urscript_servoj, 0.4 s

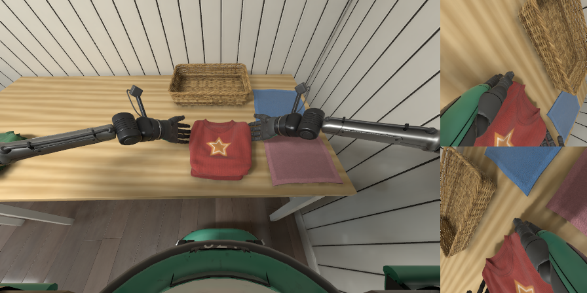R joints 85 64 -104 117 59 -21 152, 500 -76 116, 25 95 -17, 51 -28 -81, 25, tips 55 104 74, 27 144 97, 3 144 111, -18 138 105, -39 122 86. L joints 74 67 -92 121 53 -26 155, 486 77 119, 27 -95 -18, -52 -30 80, 27, tips 55 -104 74, 27 -144 97, 3 -149 107, -16 -139 103, -39 -123 85. Torso joints 258. Base. Head 0 49. Camera 124 0 500, 57 0 -82, 0 -100 0
servoj([1.4917, 1.1173, -1.8199, 2.0431, 1.0377, -0.3614, 2.6615]) # right
rq_move(189) # right
set_thumb([0.055, 0.104, 0.074]) # right
set_index([0.027, 0.144, 0.097]) # right
set_middle([0.003, 0.144, 0.111]) # right
set_ring([-0.018, 0.138, 0.105]) # right
set_little([-0.039, 0.122, 0.086]) # right
servoj([1.2867, 1.1663, -1.6058, 2.1157, 0.9167, -0.4469, 2.7021]) # left
rq_move(182) # left
set_thumb([0.055, -0.104, 0.074]) # left
set_index([0.027, -0.144, 0.097]) # left
set_middle([0.003, -0.149, 0.107]) # left
set_ring([-0.016, -0.139, 0.103]) # left
set_little([-0.039, -0.123, 0.085]) # left
set_torso([0.258])
set_base([0.000, 0.000, 0.0000])
set_head([-0.0009, 0.8493])

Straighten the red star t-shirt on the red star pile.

servoj([1.4937, 1.1342, -1.8398, 2.0302, 1.0889, -0.3196, 2.6055]) # right
rq_move(179) # right
set_thumb([0.056, 0.104, 0.075]) # right
set_middle([0.004, 0.152, 0.103]) # right
set_ring([-0.018, 0.144, 0.098]) # right
set_little([-0.040, 0.124, 0.084]) # right
servoj([1.2796, 1.1864, -1.6170, 2.1050, 0.9488, -0.4029, 2.6657]) # left
rq_move(176) # left
set_thumb([0.056, -0.104, 0.075]) # left
set_middle([0.004, -0.153, 0.103]) # left
set_ring([-0.017, -0.144, 0.098]) # left
set_base([0.000, 0.000, 0.0001])
set_head([-0.0009, 0.8478])
